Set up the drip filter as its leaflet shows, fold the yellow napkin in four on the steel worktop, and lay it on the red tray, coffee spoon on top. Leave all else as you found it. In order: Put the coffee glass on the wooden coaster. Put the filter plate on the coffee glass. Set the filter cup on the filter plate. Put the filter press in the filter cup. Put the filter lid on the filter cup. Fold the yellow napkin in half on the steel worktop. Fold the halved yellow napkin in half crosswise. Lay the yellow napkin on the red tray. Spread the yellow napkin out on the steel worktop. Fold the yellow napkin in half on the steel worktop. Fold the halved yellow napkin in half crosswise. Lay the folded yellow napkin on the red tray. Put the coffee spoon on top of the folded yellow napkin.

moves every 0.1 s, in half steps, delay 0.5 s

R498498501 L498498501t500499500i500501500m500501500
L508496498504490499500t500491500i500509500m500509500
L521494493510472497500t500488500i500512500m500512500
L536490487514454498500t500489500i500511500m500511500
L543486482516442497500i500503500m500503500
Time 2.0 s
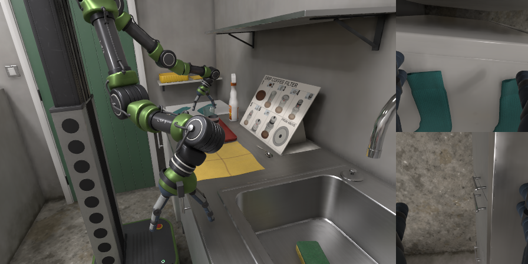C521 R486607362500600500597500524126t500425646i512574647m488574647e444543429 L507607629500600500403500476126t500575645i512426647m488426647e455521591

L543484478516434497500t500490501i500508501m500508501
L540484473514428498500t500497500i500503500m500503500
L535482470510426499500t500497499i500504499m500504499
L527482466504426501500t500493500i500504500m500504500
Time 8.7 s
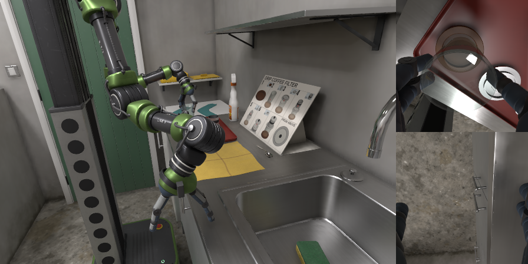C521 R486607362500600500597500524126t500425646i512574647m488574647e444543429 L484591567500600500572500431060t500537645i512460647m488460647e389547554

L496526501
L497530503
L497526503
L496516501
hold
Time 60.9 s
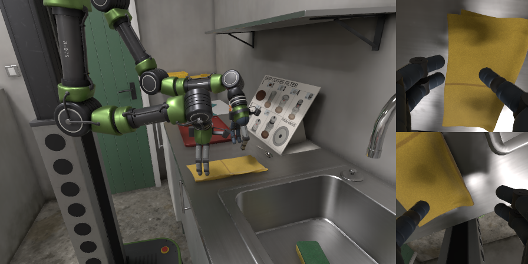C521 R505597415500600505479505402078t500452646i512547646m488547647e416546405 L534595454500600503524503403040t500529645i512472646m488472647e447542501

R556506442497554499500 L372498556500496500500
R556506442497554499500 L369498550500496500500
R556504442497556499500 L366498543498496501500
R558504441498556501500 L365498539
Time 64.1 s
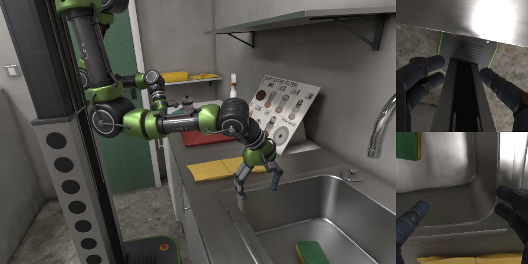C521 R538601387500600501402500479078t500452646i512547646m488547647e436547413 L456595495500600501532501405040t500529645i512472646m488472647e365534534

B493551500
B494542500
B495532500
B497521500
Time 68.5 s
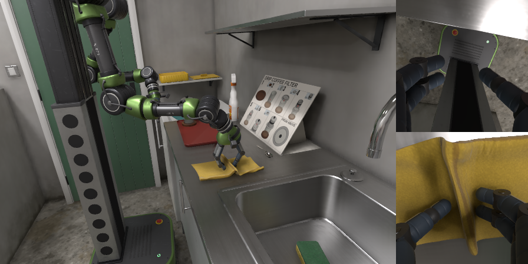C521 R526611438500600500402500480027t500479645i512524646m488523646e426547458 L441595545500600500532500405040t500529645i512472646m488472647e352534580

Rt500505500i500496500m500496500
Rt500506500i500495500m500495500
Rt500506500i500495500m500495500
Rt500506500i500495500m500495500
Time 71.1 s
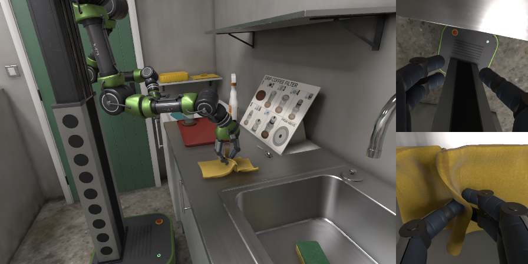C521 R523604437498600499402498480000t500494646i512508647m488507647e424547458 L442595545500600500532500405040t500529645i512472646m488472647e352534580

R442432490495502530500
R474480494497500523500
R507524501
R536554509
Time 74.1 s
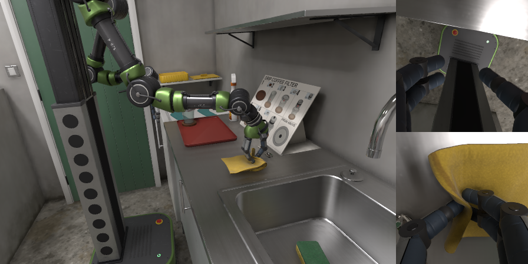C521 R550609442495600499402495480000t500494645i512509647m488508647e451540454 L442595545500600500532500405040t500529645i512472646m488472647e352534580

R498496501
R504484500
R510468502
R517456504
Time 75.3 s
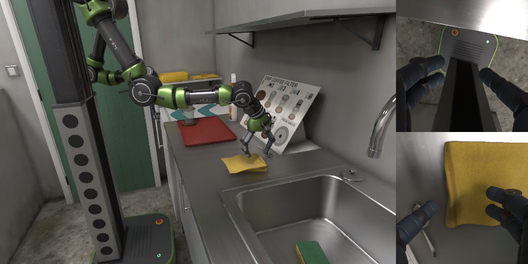C521 R553601443495600499402495480056t500463645i512536647m488535646e454539454 L442595545500600500532500405040t500529645i512472646m488472647e352534580

R508538503502500495500
R512556502501500493500t500505500i500495500
R509554501t500505500i500495500m500495500
R504540500t500505500i500495500m500495500
Rt500505500i500495500
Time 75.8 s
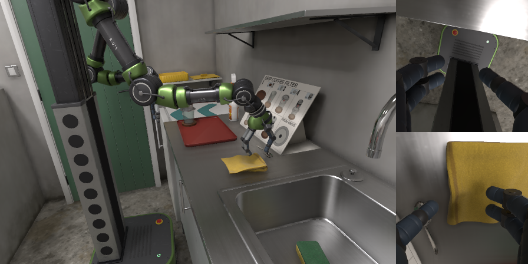C521 R554601443495600499402495480055t500463645i512536647m488535646e454539454 L442595545500600500532500405040t500529645i512472646m488472647e352534580

Rt500505500i500495500m500495500
Rt500505500i500495500m500495500
Rt500505500i500495500
Rt500505500i500495500m500496500
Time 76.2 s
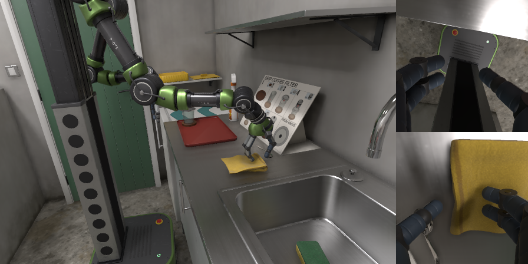C521 R555608443498600500402498480045t500469645i512531647m488531646e455539454 L442595545500600500532500405040t500529645i512472646m488472647e352534580

R498500501t500505500i500495500m500496500
Rt500505500i500495500m500496500
Rt500505500i500495500m500496500
Rt500505500i500495500m500496500
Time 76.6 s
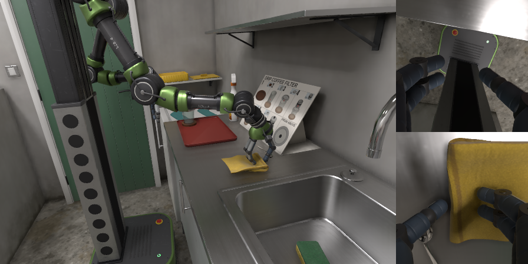C521 R556611443498600500402498480032t500476645i512524647m488524646e455539454 L442595545500600500532500405040t500529645i512472646m488472647e352534580

Rt500505500i500495500m500496500
Rt500505500i500495500m500496500
Rt500505500i500495500m500496500
Rt500505500i500495500m500496500
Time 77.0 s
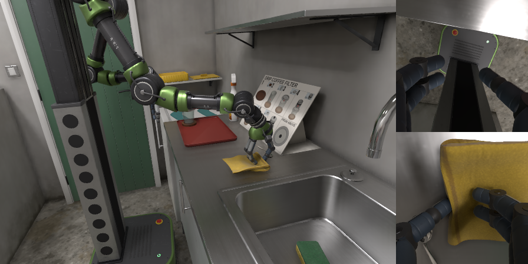C521 R555611443498600500402498480022t500481645i512520647m488520646e455539454 L442595545500600500532500405040t500529645i512472646m488472647e352534580

Rt500505500i500495500m500496500
Rt500505500i500494500m500496500
Rt500506500i500494500m500496500
Rt500506499i500494499m500495500
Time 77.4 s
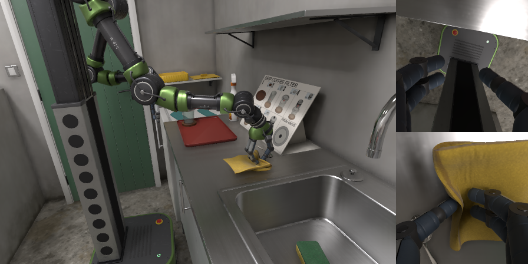C521 R555611443498600500402498480011t500487646i512514647m488515646e455539454 L442595545500600500532500405040t500529645i512472646m488472647e352534580

Rt500506499i500494499m500495500
Rt500502499i500493499m500495500
Rm500494499
Ri500498499m500493499
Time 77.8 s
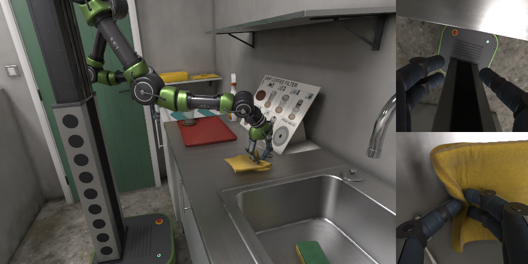C521 R556611443498600500402498480003t500491646i512510647m488512646e455539454 L442595545500600500532500405040t500529645i512472646m488472647e352534580

Rm500493499
Rm500493499
Rt500506497i500494498m500497498
Rt500509496i500492497m500495497
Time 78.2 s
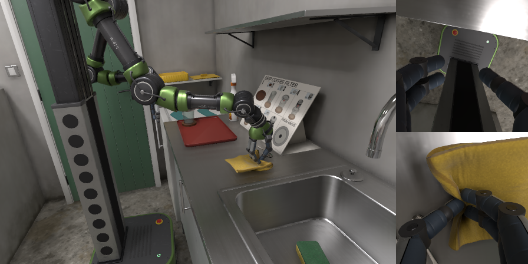C521 R556611443498600500402498480000t500493647i512506648m488508647e455539454 L442595545500600500532500405040t500529645i512472646m488472647e352534580

Rt500512495i500490496m500493496
hold
Rt500511495
hold
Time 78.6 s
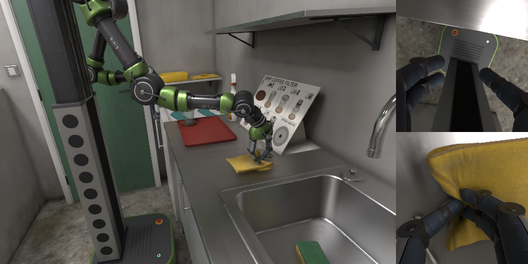C521 R556611443498600500402498480000t500492646i512506647m488505647e455538454 L442595545500600500532500405040t500529645i512472646m488472647e352534580

hold
R494486500500498500500
R492466501500492500500
R486438502502486499500
R477414503503478501500
R466398506501470502500
R454388508499464503500
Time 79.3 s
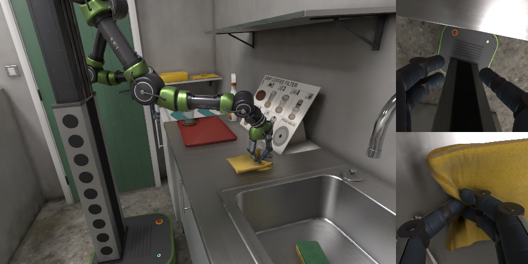C521 R556611443498600500402498480000t500493646i512506647m488506647e455539454 L442595545500600500532500405040t500529645i512472646m488472647e352534580

R444386517496458502500
R435390527496452502500
R426406546494446502500
R420424564494438502500
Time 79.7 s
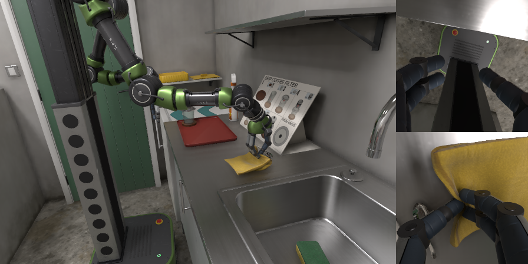C521 R554603444499600500403499474000t500493646i512505647m488505647e453540454 L442595545500600500532500405040t500529645i512472646m488472647e352534580

R417446582493432505500
R418464595493430505500
R419478603493428505500
R422488608495428504500
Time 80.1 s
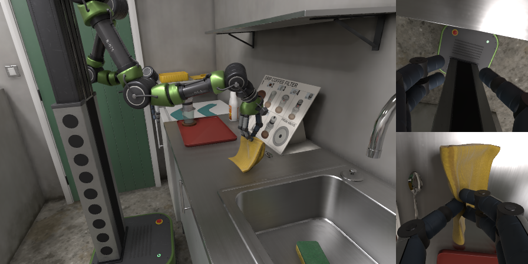C521 R546585446498600498412498453000t500493646i512505647m488505647e447542455 L442595545500600500532500405040t500529645i512472646m488472647e352534580

R424500614495430504500
R430510618497432503500
R439526614498440505500
R452542602500452506500
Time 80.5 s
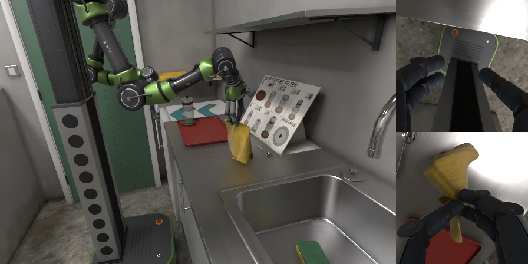C521 R531574460498600493438493422000t500493646i512505647m488505647e439545459 L442595545500600500532500405040t500529645i512472646m488472647e352534580

R460556590500464506500
R465562582500470506500
R470564580502476506500
R472564579504478505500
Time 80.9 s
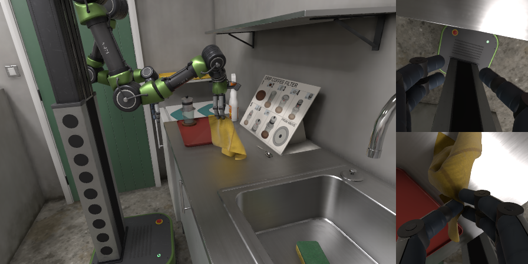C521 R521574476500599490468490406000t500493646i512505647m488505647e434546461 L442595545500600500532500405040t500529645i512472646m488472647e352534580

R476562582504480505500
R479560585505482502500
R482556588504484500500
R483552589506486500500
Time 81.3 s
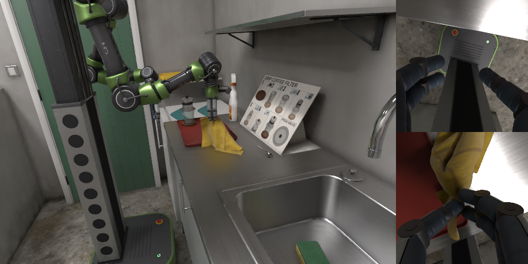C521 R514582492499599489492489401000t500493646i512505647m488505647e431546464 L442595545500600500532500405040t500529645i512472646m488472647e352534580

R482548592506486500500
R480544593508488499500
R480542593507488497500
R480538593507490497500
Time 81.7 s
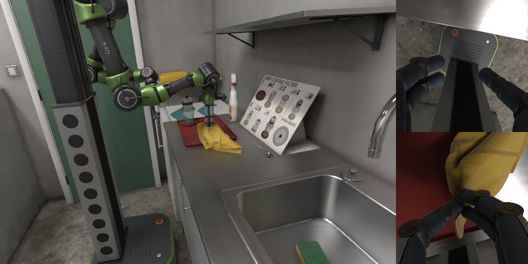C521 R510592505498599490504490401000t500493646i512505647m488505647e431546466 L442595545500600500532500405040t500529645i512472646m488472647e352534580

R481532584507490497500
R484526570
R489516546506496498500
R493506525504498498500
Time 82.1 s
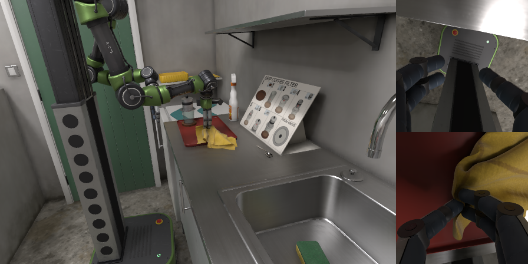C521 R507602522499600493513493401000t500493646i512505647m488505647e434545470 L442595545500600500532500405040t500529645i512472646m488472647e352534580

R495502509
hold
hold
hold
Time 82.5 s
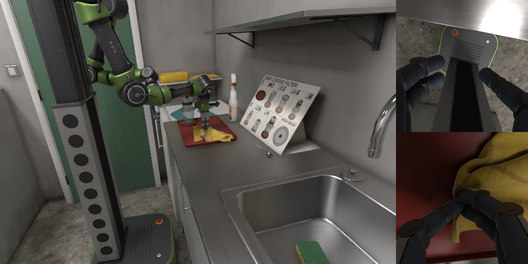C521 R505607536500600496518496402000t500493646i512505647m488505647e436544474 L442595546500600500532500405040t500529645i512472646m488472647e352534580

hold
hold
R498498496
hold
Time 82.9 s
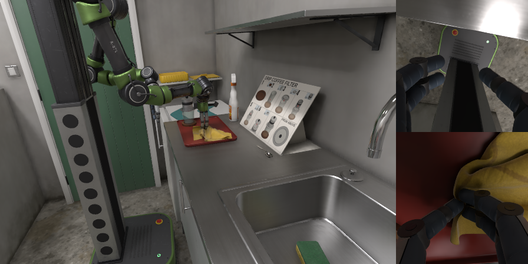C521 R504608538501600497519497402000t500493646i512505647m488505647e436544474 L442595546500600500532500405040t500529645i512472646m488472647e352534580

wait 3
Rt500504497i500498498m500499498
Rt500487500i500514500m500514500
Rt500473500i500525500m500525500
Rt500471500i500527500m500527500
Ri500521500
hold
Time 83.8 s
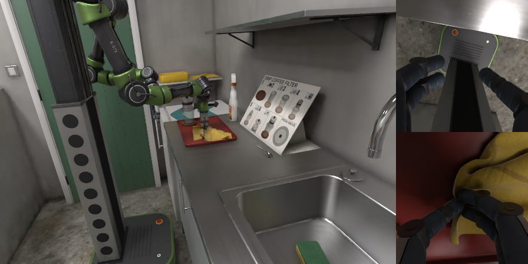C521 R504608538501600497519497402000t500493646i512505647m488506647e436544474 L442595545500600500532500405040t500529645i512472646m488472647e352534580

Ri500505500m500504500
Rm500502500
R497486499
R497470497
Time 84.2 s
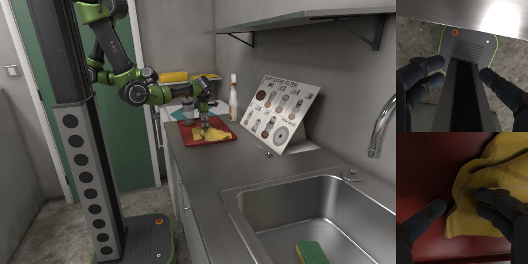C521 R504608538501600497519497402047t500466645i512530647m488531647e436544474 L442595546500600500532500405040t500529645i512472646m488472647e352534580

R494448485500498500500
R489436468502496499500
R478446438503496501500
R467470412503496501500
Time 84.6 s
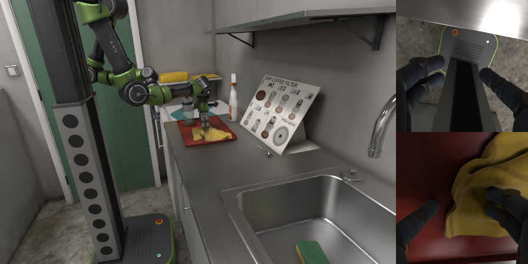C521 R504608538501600497519497402054t500463645i512535647m488534646e436544474 L442595546500600500532500405040t500529645i512472646m488472647e352534580

R461496397503496501500
R462510394503494501500
R468516414
R475520435
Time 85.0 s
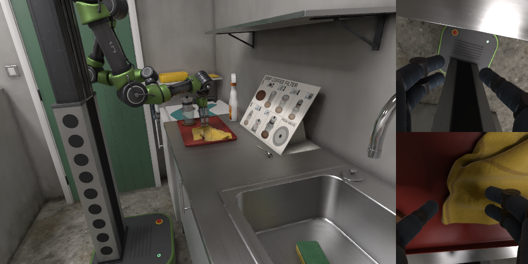C521 R503599534501600498520498402054t500463645i512535647m488535646e433545471 L442595546500600500532500405040t500529645i512472646m488472647e352534580

R484516461500498500500
hold
hold
R499500498
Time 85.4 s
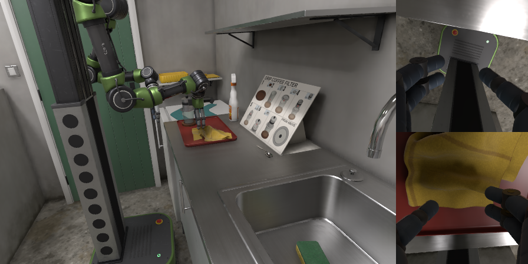C521 R498599519500600500523500403054t500463645i512535647m488535646e425547465 L442595545500600500532500405040t500529645i512472646m488472647e352534580

hold
hold
R488512498t500505500i500495499m500495500
R480524498
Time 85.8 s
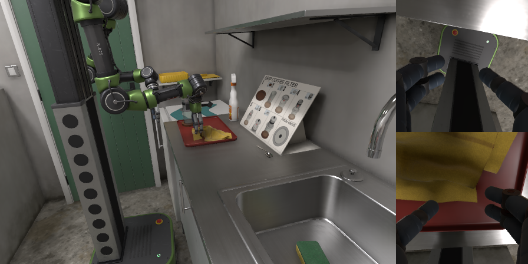C521 R495601512500600500524500403054t500463645i512535647m488535646e420547462 L442595545500600500532500405040t500529645i512472646m488472647e352534580

R480536498i500495500m500495500
R487540499t500504500i500496500m500495500
R498540501t500504500i500496500m500495500
R503536501t500504500i500495500m500495500
R505524502t500504500m500495500
Rt500504500i500496500m500495500
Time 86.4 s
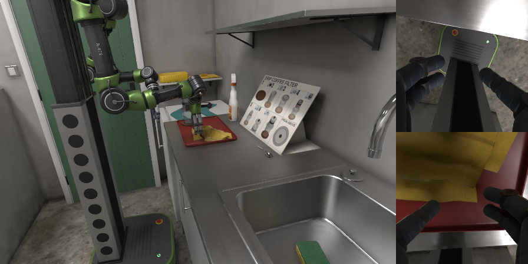C521 R494603512500600500524500403048t500466645i512532646m488532647e419548462 L442595545500600500532500405040t500529645i512472646m488472647e352534580

Rt500504500i500496500m500496500
Rt500504500i500496500m500496500
Rt500504500i500496500m500496500
Rt500504500i500496500
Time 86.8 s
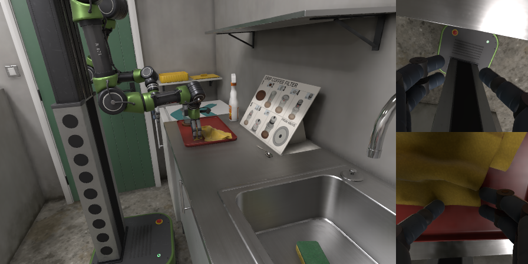C521 R493609512500600500524500403039t500471645i512527646m488526646e418548462 L441595545500600500532500405040t500529645i512472646m488472647e352534580

Rt500504501i500496501m500497501
Rt500504501i500496501m500497501
Rt500504500i500495500m500497500
Rt500505500i500494500m500496500
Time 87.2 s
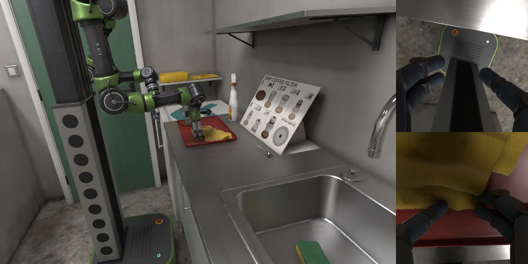C521 R494610513500600500524500403030t500475645i512523646m488522646e419547462 L441595545500600500532500405040t500529645i512472646m488472647e352534580

Rt500505500i500494500m500496500
Rt500505500i500495500m500496500
Rt500505500i500494500m500496500
Rt500505500i500494500m500496500
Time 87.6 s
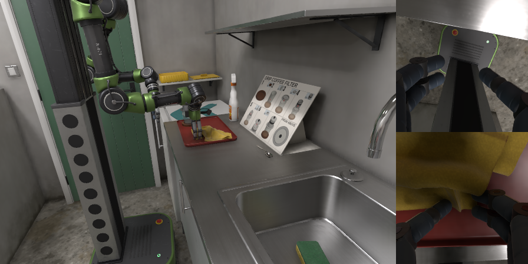C521 R494610513500600500524500403021t500480646i512518647m488517646e419547462 L441595545500600500532500405040t500529645i512472646m488472647e352534580

Rt500504500i500495500m500496500
Rt500505500i500494499m500496500
Rt500505500i500494499m500496500
Rt500503499i500493499m500496500
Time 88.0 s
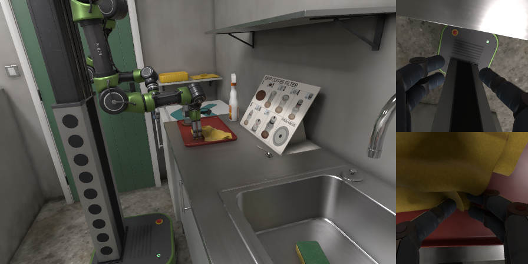C521 R494610513500600500524500403010t500486645i512512647m488513646e419548462 L441595545500600500532500405040t500529645i512472646m488472647e352534580

Rt500500499i500498499m500496500
Rm500496500
R497502499m500496500
R497492499m500496500
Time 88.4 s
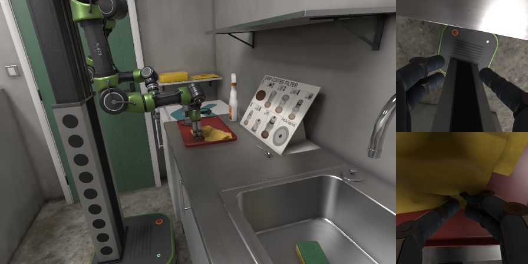C521 R494610513501600500524500403003t500489646i512509647m488509646e418548462 L441595545500600500532500405040t500529645i512472646m488472647e352534580

R497480497t500503499i500497499m500499499
R498468494t500508497i500493497m500496498
R495460489t500512495i500490496m500493496
R494454485t500511495i500491496
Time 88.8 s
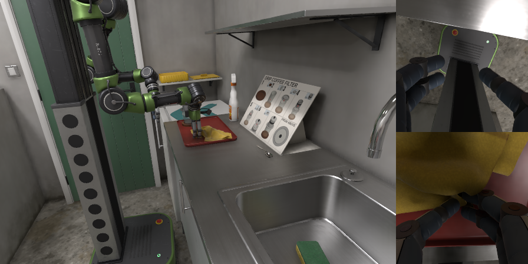C521 R494610513501600500524500403001t500489646i512509647m488505646e418548462 L441595545500600500532500405040t500529645i512472646m488472647e352534580

R492460486m500493496
hold
R496488495m500493497
hold
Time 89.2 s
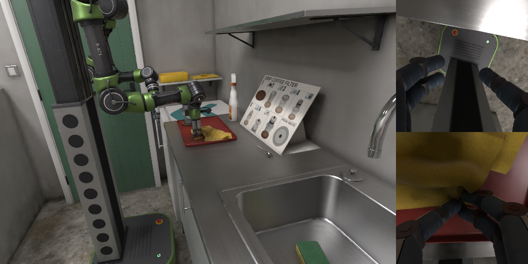C521 R493607512500600500524500403000t500492644i512505645m488502646e418548462 L442595545500600500532500405040t500529645i512472646m488472647e352534580

hold
Rt500505498i500496499m500495498
Rt500502499i500499500m500498499
R499500503t500493501i500508502m500507501
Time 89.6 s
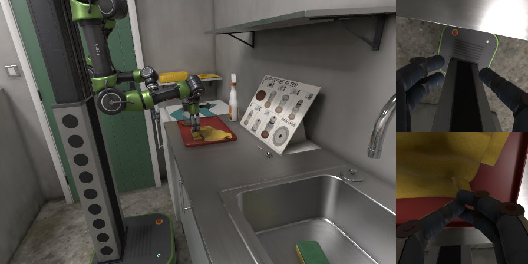C521 R493601510500600500524500403000t500495643i512502644m488501645e417548461 L441595545500600500532500405040t500529645i512472646m488472647e352534580

R501500508t500477503i500522503m500525503
R503500512t500473503i500528502m500531502
R505500511t500472501i500528500m500527500
R503500512i500520499m500520498
R503500512t500491499m500511499
hold
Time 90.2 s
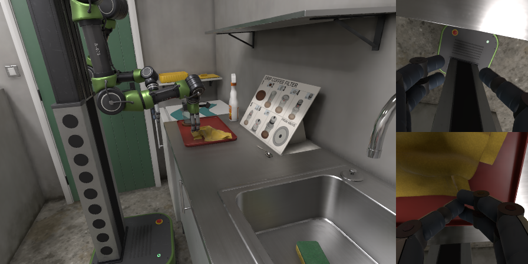C521 R493601510500600500524500403000t500491644i512506646m488504646e417548461 L442595545500600500532500405040t500529645i512472646m488472647e352534580

hold
hold
hold
R500524504501500502500t500505500i500495500m500495500
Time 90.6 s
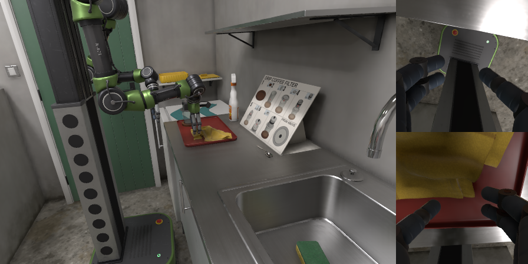C521 R493601512500600500524500403053t500463646i512534647m488533647e418548462 L442595545500600500532500405040t500529645i512472646m488472647e352534580

R499548509
R499556509t500505500i500495500m500495500
R500546506t500505500i500495500m500495500
R499526503t500505500i500495500m500495500
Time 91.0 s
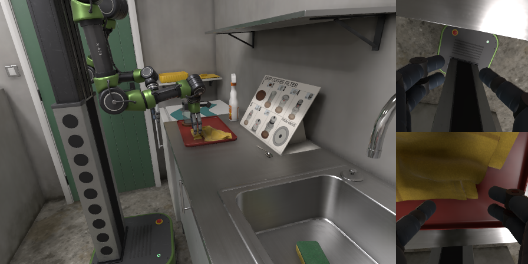C521 R494601513500600500524500403062t500460645i512539647m488538647e418548462 L442595545500600500532500405040t500529645i512472646m488472647e352534580

R498512501t500505500i500495500m500495500
Rt500505500i500495500m500495500
Rt500505500i500495500m500495500
Rt500505500i500495500m500495500
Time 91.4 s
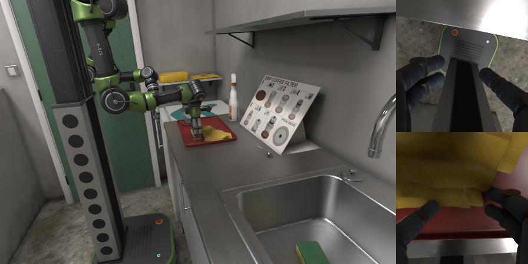C521 R494608514499600500524500403052t500465645i512534647m488534647e419547462 L442595545500600500532500405040t500529645i512472646m488472647e352534580

Rt500505500i500495500m500495500
Rt500505500i500495500m500495500
Rt500505500i500495500m500495500
Rt500505500i500495500m500495500
